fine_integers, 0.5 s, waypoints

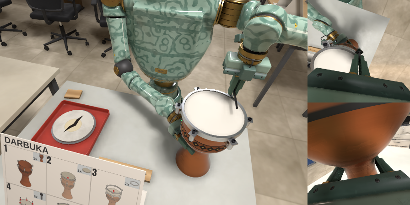R 486 222 129, 63 77 -10, 77 -63 0, 82. L 402 271 336, -1 0 -100, -4 100 0, 5. Base. Camera 895 110 732, -68 -12 -72, -23 97 5
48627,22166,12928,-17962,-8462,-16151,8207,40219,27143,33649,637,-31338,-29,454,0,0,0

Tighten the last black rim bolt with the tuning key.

48611,22180,12959,-17928,-8495,-16125,7161,40190,27177,34346,1403,-31311,-28,138,2,9,3
